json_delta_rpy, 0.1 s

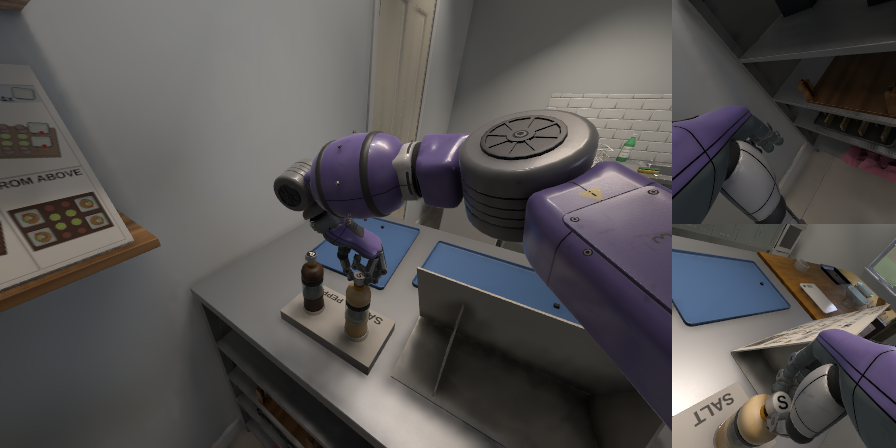R 510 -95 1099, 0 0 -100, -24 -97 0, 18, tips 16 31 124, 24 64 125, 6 63 124, -10 43 56. L 303 199 654, 0 -1 -100, -96 -30 0, 96, tips 15 12 123, 21 -106 124, 4 -106 125, -13 -107 122. Base. Head -6 29. Camera 129 -9 1431, 87 -9 -48, -10 -100 0

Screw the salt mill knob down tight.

{"right": {"grip": 0.05, "thumb": {"thumb_x": -2.8, "thumb_y": -9.4, "thumb_z": 1.9}, "index": {"index_x": 1.6, "index_y": 8.3, "index_z": 2.3}, "middle": {"middle_x": 0.0, "middle_y": 2.1, "middle_z": 0.0}}}
